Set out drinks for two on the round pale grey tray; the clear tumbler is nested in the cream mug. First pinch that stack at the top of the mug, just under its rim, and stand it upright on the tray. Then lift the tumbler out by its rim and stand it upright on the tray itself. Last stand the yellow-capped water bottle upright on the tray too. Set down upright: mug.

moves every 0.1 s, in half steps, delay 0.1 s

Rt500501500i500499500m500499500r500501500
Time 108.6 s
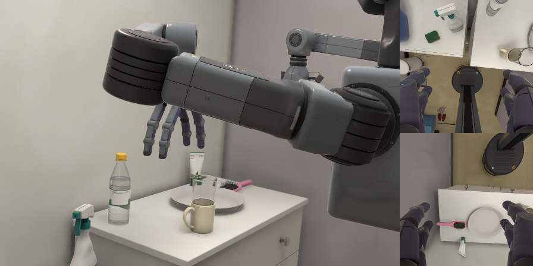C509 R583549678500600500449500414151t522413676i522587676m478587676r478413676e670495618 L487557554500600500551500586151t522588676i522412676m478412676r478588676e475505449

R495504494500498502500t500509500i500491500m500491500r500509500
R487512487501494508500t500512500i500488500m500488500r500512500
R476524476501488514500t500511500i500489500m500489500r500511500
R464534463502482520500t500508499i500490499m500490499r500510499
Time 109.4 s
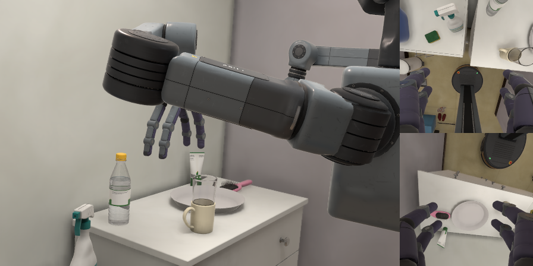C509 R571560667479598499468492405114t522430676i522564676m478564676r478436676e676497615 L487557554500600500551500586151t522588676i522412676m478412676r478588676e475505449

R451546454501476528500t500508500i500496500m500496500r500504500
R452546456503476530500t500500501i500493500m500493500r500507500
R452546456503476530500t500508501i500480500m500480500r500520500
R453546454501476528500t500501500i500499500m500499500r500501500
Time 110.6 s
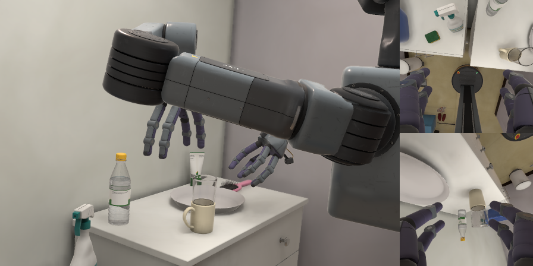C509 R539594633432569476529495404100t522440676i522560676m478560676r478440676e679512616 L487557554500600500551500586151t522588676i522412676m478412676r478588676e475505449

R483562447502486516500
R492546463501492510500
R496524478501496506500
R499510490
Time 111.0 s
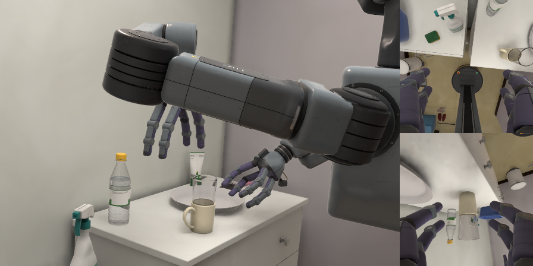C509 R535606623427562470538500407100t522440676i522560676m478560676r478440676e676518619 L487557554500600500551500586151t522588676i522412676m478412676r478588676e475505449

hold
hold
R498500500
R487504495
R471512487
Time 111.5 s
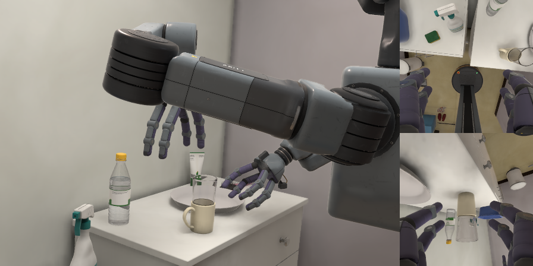C509 R535606622427562470538500407100t522440676i522560676m478560676r478440676e676518620 L487557554500600500551500586151t522588676i522412676m478412676r478588676e475505449

R452520478
R437526472
R429528469
R431528468
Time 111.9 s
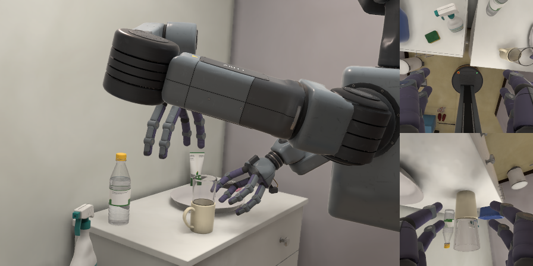C509 R525610618427561470538500408100t522440676i522560676m478560676r478440676e668523626 L487557554500600500551500586151t522588676i522412676m478412676r478588676e475505449

R441522473
R456516480
R468512485
R479508488
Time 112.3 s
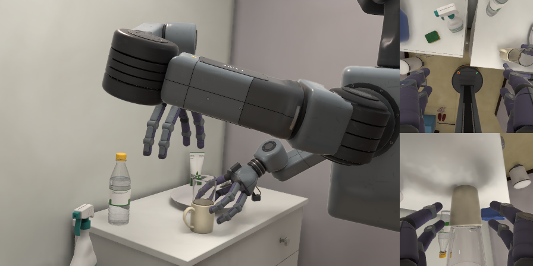C509 R512616613427562470538500407100t522440676i522560676m478560676r478440676e657530632 L487557554500600500551500586151t522588676i522412676m478412676r478588676e475505449

R489504495
hold
hold
hold
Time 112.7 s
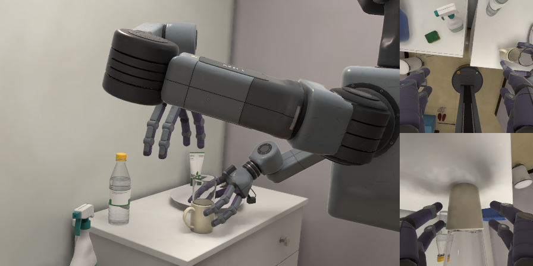C509 R509617611427562470538500407100t522440676i522560676m478560676r478440676e654532633 L487557554500600500551500586151t522588676i522412676m478412676r478588676e475505449

Rt500507500i500496500m500496500r500504500
hold
hold
Rt500501500i500496500m500496500r500504500
R500500500i500496500m500496500r500504500
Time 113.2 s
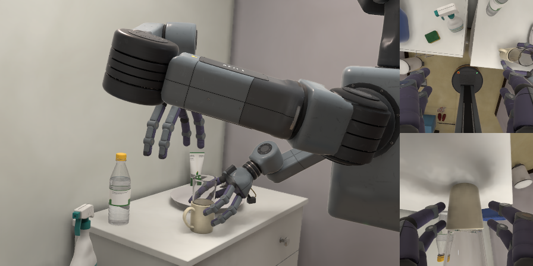C509 R509617611427562470538500407090t522447676i522556676m478556676r478443676e654532633 L487557554500600500551500586151t522588676i522412676m478412676r478588676e475505449

Rt500495500i500496500m500496500r500504500
Ri500496500m500496500r500504500
Ri500496500m500496500r500504500
Ri500495500m500495500r500505500
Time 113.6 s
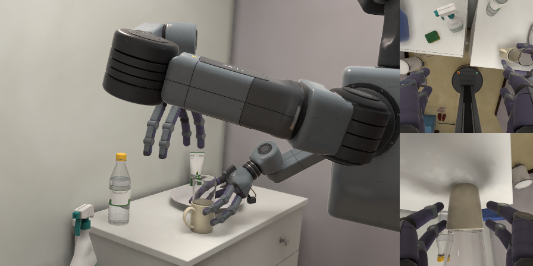C509 R509617611427562470538500407090t522443676i522552676m478552676r478448676e654532633 L487557554500600500551500586151t522588676i522412676m478412676r478588676e475505449

Ri500495500m500495500r500505500
Ri500495500m500495500r500505500
Ri500495500m500495500r500505500
Ri500495500m500495500r500505500
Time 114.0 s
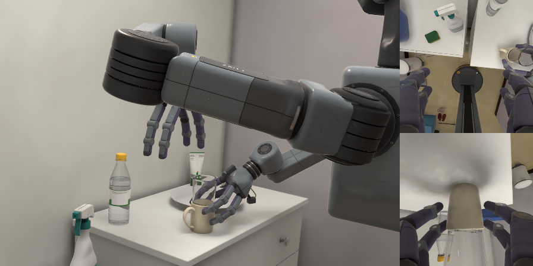C509 R509617611427562470538500407085t522442676i522546676m478546676r478454676e654532633 L487557554500600500551500586151t522588676i522412676m478412676r478588676e475505449

Ri500495500m500495500r500500499
Ri500495500m500495500
Ri500495500m500495500r500499500
Ri500494499m500494499
Ri500499499m500494499
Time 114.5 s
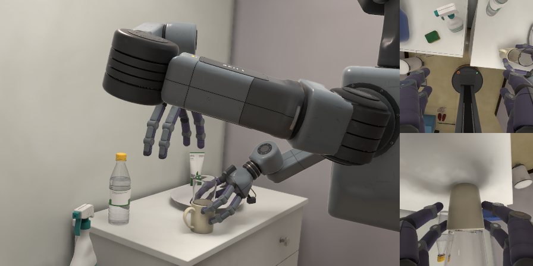C509 R509617611427562470538500407079t522442676i522541676m478540676r478454676e654532633 L487557554500600500551500586151t522588676i522412676m478412676r478588676e475505449

Rt500503500i500496499m500496499r500504500
Rt500511500i500486497m500486497r500516498
Rt500521498i500473493m500474493r500529494
Rt500525496i500465488m500465488r500538489
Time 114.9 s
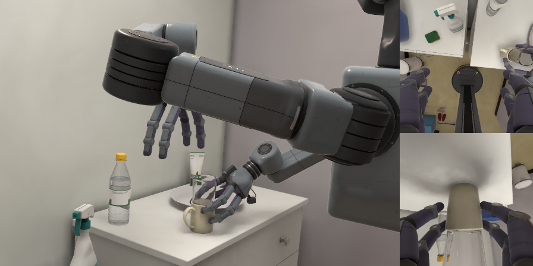C509 R509617611427562470538500407071t522446676i522537675m478537676r478454676e654532633 L487557554500600500551500586151t522588676i522412676m478412676r478588676e475505449

Rt500519497r500539490
Ri500468489r500539489
R500490500
R500478500
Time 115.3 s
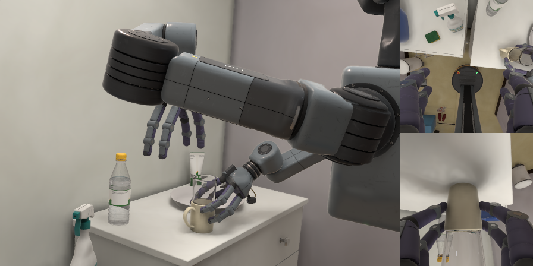C509 R509617611427562470538500407062t522453675i522534675m478534675r478454676e654532633 L487557554500600500551500586151t522588676i522412676m478412676r478588676e475505449

R500454502
R500430504
R506424524
R513442557
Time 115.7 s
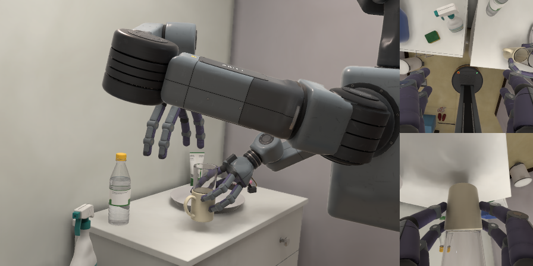C509 R509606612427562470538500407062t522453675i522534675m478534675r478454676e657530632 L486557554500600500551500586151t522588676i522412676m478412676r478588676e475505449

R518466585
R517486597
R520498601500500500500
R520498601
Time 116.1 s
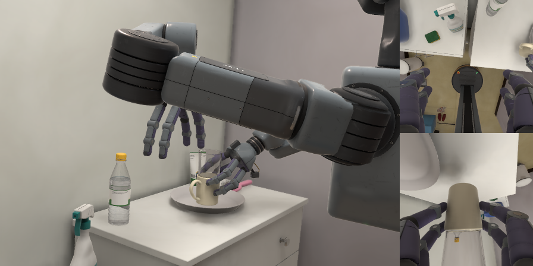C509 R513600631427562470538500408062t522453675i522534675m478534675r478454676e660527630 L487557554500600500551500586151t522588676i522412676m478412676r478588676e475505449

R519496599502500498500
R519496597
R519504593
R518514587
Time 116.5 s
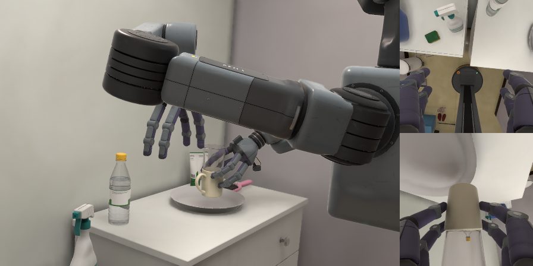C509 R517600653428563470538499408062t522453675i522534675m478534675r478454676e659528631 L487557554500600500551500586151t522588676i522412676m478412676r478588676e475505449

R512524565
R507528531
R503524506
hold
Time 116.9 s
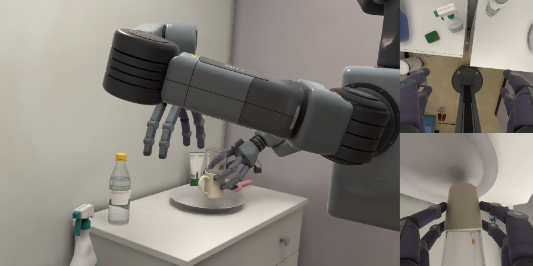C509 R520606664428563470538499408062t522453675i522534675m478534675r478454676e655530633 L487557554500600500551500586151t522588676i522412676m478412676r478588676e475505449

R500498498
hold
hold
R502514498
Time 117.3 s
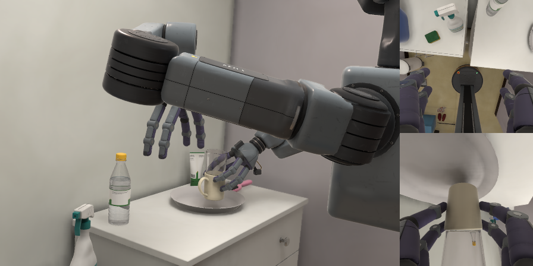C509 R520607664428563470538500408062t522453675i522534675m478534675r478454676e654531633 L487557554500600500551500586151t522588676i522412676m478412676r478588676e475505449

R502528496
R501532494
R502528498
R502524498
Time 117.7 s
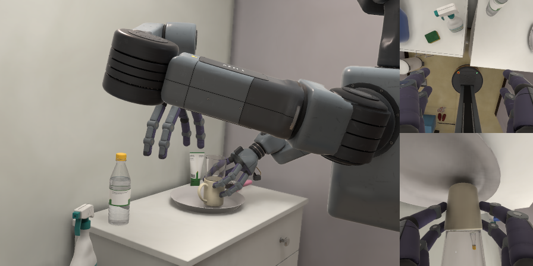C509 R520613663428563470538500408062t522453675i522534675m478534675r478454676e653532633 L487557554500600500551500586151t522588676i522412676m478412676r478588676e475505449

R502514498
R502506498
hold
hold
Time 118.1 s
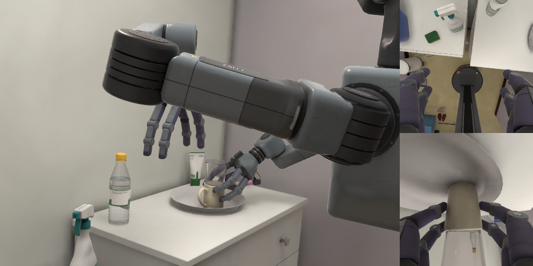C509 R520616663428563470538500408062t522453675i522534675m478534675r478454676e652533633 L487557554500600500551500586151t522588676i522412676m478412676r478588676e475505449

R500502498t500509499i500483496m500483496r500520497
Rt500501500i500499500m500499500r500501500
Rt500498500i500501500m500501500r500499500
Rt500497500i500503500m500503500r500498500
Rt500497500i500503500m500503500r500497500
Rt500493500i500512500m500512500r500493500
Rt500491500i500519500m500519500r500489500
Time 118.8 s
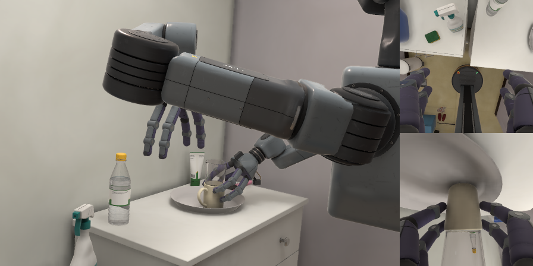C509 R520616663428563470538500408068t522449676i522537675m478537675r478451676e652533633 L487557554500600500551500586151t522588676i522412676m478412676r478588676e475505449

Rt500495500r500493500
Rt500499500i500510500m500510500r500498500
hold
R498492500502498498500i500502501
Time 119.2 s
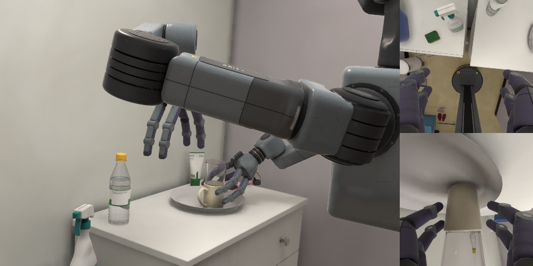C509 R520616663428563470538500408093t522442676i522555675m478555676r478442676e652533633 L487557554500600500551500586151t522588676i522412676m478412676r478588676e475505449

R498480500503496494500
R496462500509492487500
R496446500512488479500m500501500
R494438501516484474500
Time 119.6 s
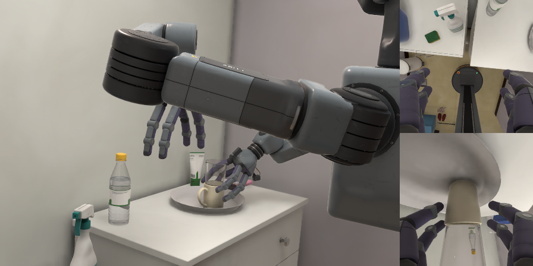C509 R519613663432567470541501409094t522443676i522557676m478556676r478443676e652532634 L487557554500600500551500586151t522588676i522412676m478412676r478588676e475505449

R494438501517482472500
R494446503517482470500
R494456501517482468500
R494464501517482470500
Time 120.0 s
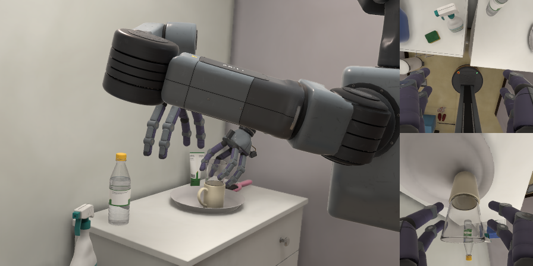C509 R519601663450582472552503415094t522443676i522557676m478556676r478443676e646531636 L487557554500600500551500586151t522588676i522412676m478412676r478588676e475505449

R494472501517482472500
R496478498514484475500
R498484498510490481500
R498490500507494489500
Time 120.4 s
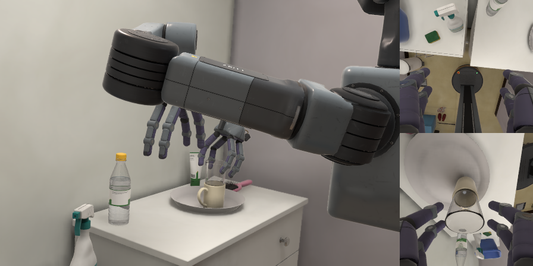C509 R519595664471593478563501422094t522443676i522557676m478557676r478443676e636530638 L487557554500600500551500586151t522588676i522412676m478412676r478588676e475505449

R500496500
hold
hold
hold
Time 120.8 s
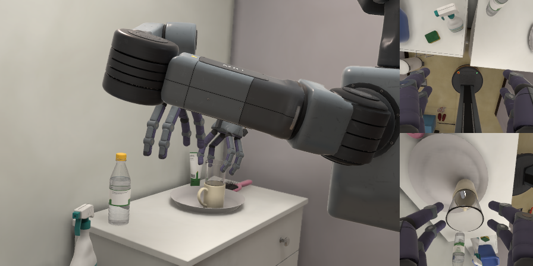C509 R519594664476595480565500424094t522443676i522557676m478557676r478443676e633530639 L487557554500600500551500586151t522588676i522412676m478412676r478588676e475505449

Rt500505501i500496500m500494501r500505500
hold
Rt500505500i500496500m500495500r500505500
Rt500504500i500496500m500495500r500505500
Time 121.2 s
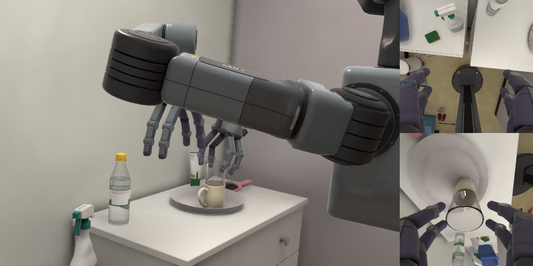C509 R519594664476595480565500424087t522447676i522554676m478552676r478447676e633530639 L487557554500600500551500586151t522588676i522412676m478412676r478588676e475505449

Rt500504500i500496500m500495500r500505500
Rt500505500i500495500m500495500r500505500
Rt500505500i500495500m500495500r500505500
Rt500505500i500495500m500495500r500505500
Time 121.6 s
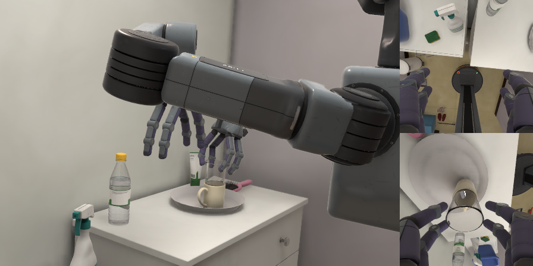C509 R519594664476595480565500424077t522453676i522549676m478547676r478452676e633530639 L487557554500600500551500586151t522588676i522412676m478412676r478588676e475505449

Rt500505500i500495500m500495500r500505500
Rt500505500i500495500m500495500r500505500
Rt500505500i500495500m500495500r500505500
Rt500500499i500495500m500495500r500505500
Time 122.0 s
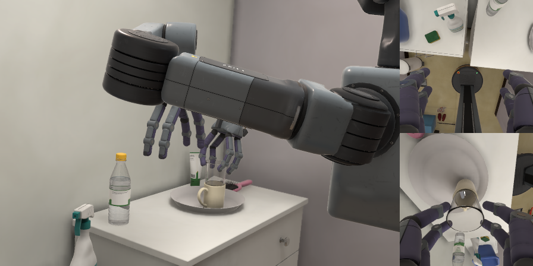C509 R519594664476595480565500424066t522458676i522544676m478541676r478458676e633530639 L487557554500600500551500586151t522588676i522412676m478412676r478588676e475505449

Ri500495500m500494500r500505500
Rt500498500i500494500m500494500r500505500
Ri500494500m500500499r500501500
Rt500502500i500496499m500496499r500504499
Rt500508499i500489497m500488497r500512497
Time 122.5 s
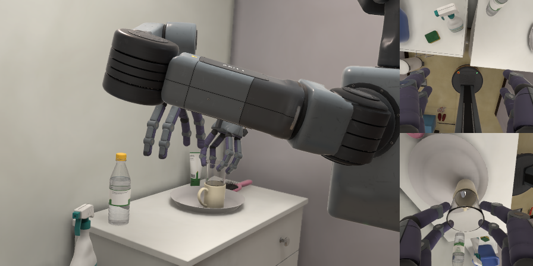C509 R519594664476595480565500424062t522457676i522538677m478537676r478461676e633530639 L487557554500600500551500586151t522588676i522412676m478412676r478588676e475505449

Rt500513497i500482495m500481495r500519495
R500494500t500513497i500481495m500481495r500521495
R500484500
R500474498r500519496
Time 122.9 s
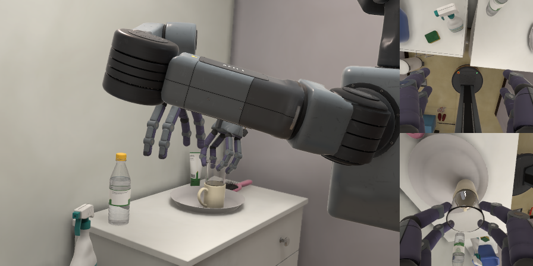C509 R519594664476595480565500424058t522460675i522537676m478535675r478462675e633530639 L487557554500600500551500586151t522588676i522412676m478412676r478588676e475505449

R500468498
R500466500
R500470500
R502480500
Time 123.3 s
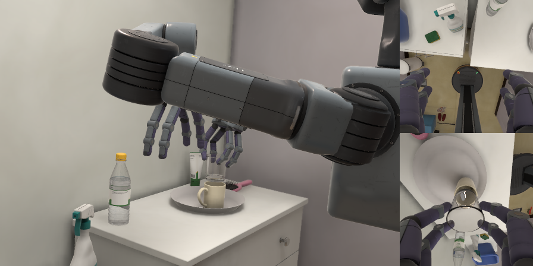C509 R519587664476595480565500424058t522460675i522537676m478535675r478463675e633529639 L487557554500600500551500586151t522588676i522412676m478412676r478588676e475505449

R500490500
R500496500
hold
hold
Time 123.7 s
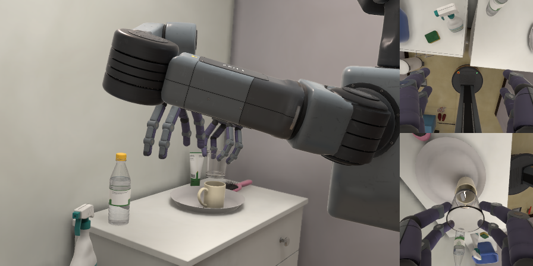C509 R519585664476595480565500424057t522460675i522537676m478535675r478463675e633528639 L487557554500600500551500586151t522588676i522412676m478412676r478588676e475505449

R501498512500494500500
R505498530500488500500
R507498552500478500500e468494505
R508498568500470500500
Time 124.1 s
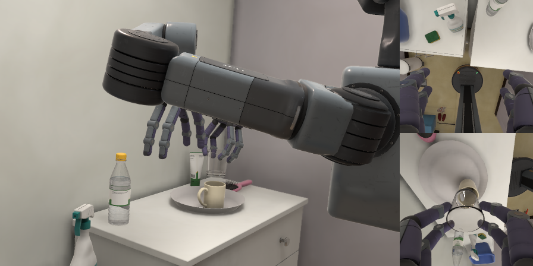C509 R520585668478595478569500428057t522460675i522537676m478535675r478463675e631529639 L487557554500600500551500586151t522588676i522412676m478412676r478588676e475505449

R510498579500468500500
R510506581502468500500
R508532568502472500500
R507562550502478500500
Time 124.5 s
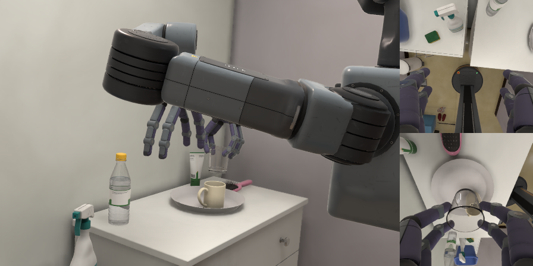C509 R522586685483595473585500447057t522460675i522537676m478535675r478463675e620528640 L487557554500600500551500586151t522588676i522412676m478412676r478588676e475505449

R504584526502488500500
R501590508
R500578500
R502558498
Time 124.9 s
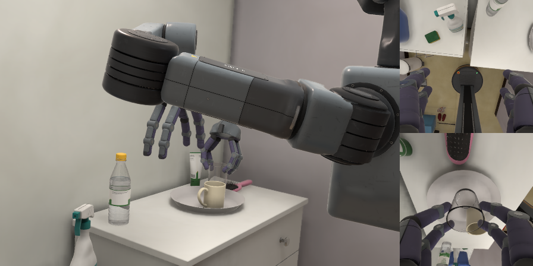C509 R522604690486595472589500454057t522460675i522537676m478535675r478463675e612533639 L487557554500600500551500586151t522588676i522412676m478412676r478588676e475505449

R502538498
R500526498
R500518500
R500512500
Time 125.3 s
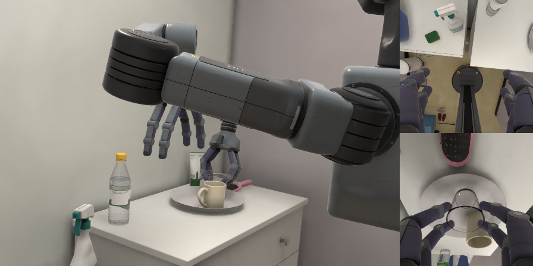C509 R522613690486595472589500454057t522460675i522537676m478535675r478463675e611537638 L487557554500600500551500586151t522588676i522412676m478412676r478588676e475505449

R500506500
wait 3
Rt500509498i500486497m500486497r500514497
Rt500503499i500495499m500495499r500505499
Rt500499500i500501500m500501500r500499500
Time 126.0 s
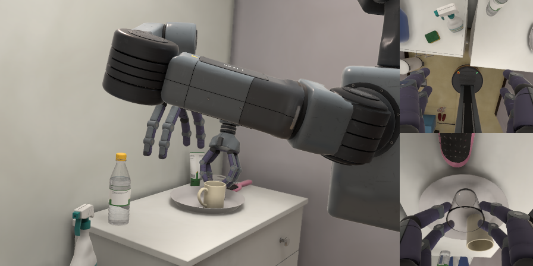C509 R522614690485595473588500453059t522459675i522537676m478535675r478462675e610538638 L487557554500600500551500586151t522588676i522412676m478412676r478588676e475505449

Rt500498500i500502500m500502500r500498500
Rt500497500i500503500m500503500r500497500
Rt500496500i500504500m500504500r500496500
Rt500489500i500514500m500516500r500487500
Rt500492500i500512500m500514500r500489500
R500500498
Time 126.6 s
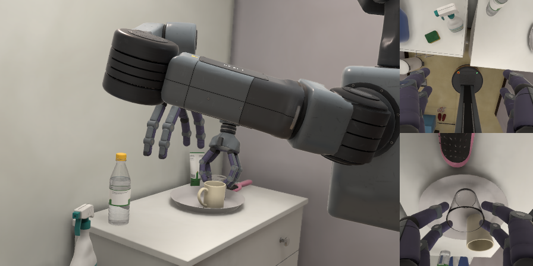C509 R522614690485595473588500453071t522453675i522543676m478542676r478456676e610538638 L487557554500600500551500586151t522588676i522412676m478412676r478588676e475505449

hold
R500498500i500501500
R502486500
R500468498
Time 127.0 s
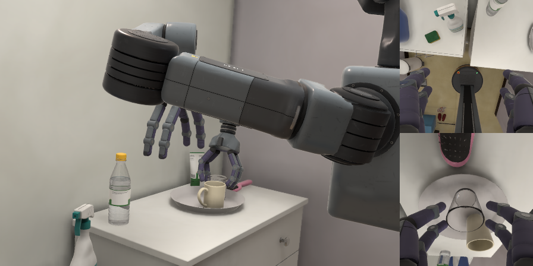C509 R522614690485595473588500453084t522448675i522552676m478552675r478448675e611538638 L487557554500600500551500586151t522588676i522412676m478412676r478588676e475505449

R496446496
R487430491
R466432477498502500500
R440444462498506500500
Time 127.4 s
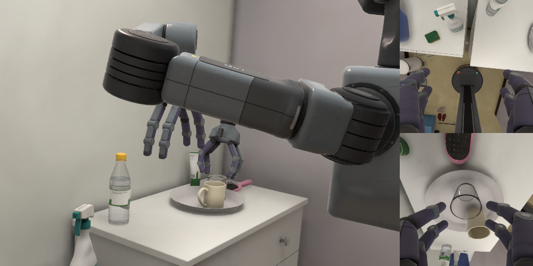C509 R521604689485595473588500453084t522448675i522552676m478552675r478448675e612534639 L487557554500600500551500586151t522588676i522412676m478412676r478588676e475505449

R423460449496506500500
R416472446496506502500
R418478444496506502500
R420480441498504502500
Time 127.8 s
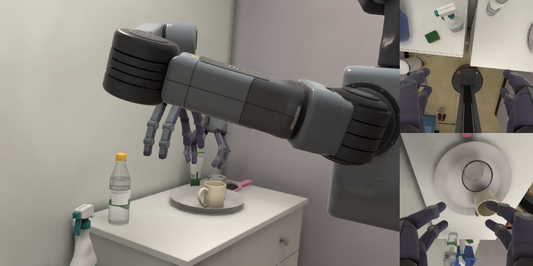C509 R506594679483594471586500449084t522448675i522552676m478552675r478448675e604532638 L487557554500600500551500586151t522588676i522412676m478412676r478588676e475505449

R422484439498504502500e455492490
R422488437498506502500
R421490435498506502500
R423494433498504502500
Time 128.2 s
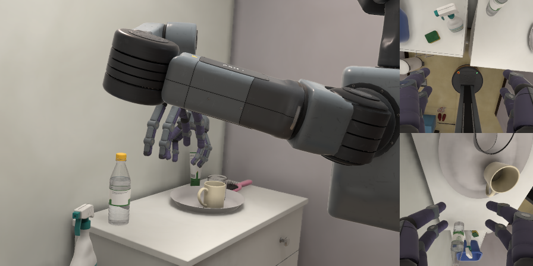C509 R489590666481594470584500446084t522448675i522552676m478552675r478448675e594531636 L487557554500600500551500586151t522588676i522412676m478412676r478588676e475505449

R425496431
R427498431498502502500
R431502432498504502500
R438504440
